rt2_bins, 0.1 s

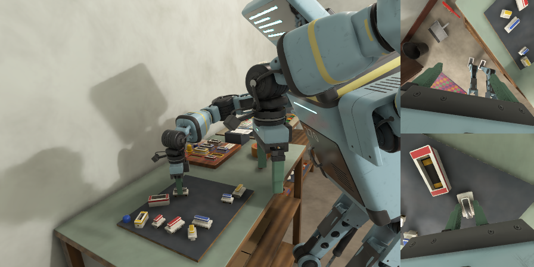R 593 -115 38, 0 0 -100, -1 -100 0, 27. L 345 259 268, 0 0 -100, 0 -100 0, 110. Base. Camera 488 774 539, 1 -95 -30, -100 2 -9

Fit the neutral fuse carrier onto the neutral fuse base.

0 128 128 128 128 129 127 193 128 128 128 128 128 128 0 128 128 128
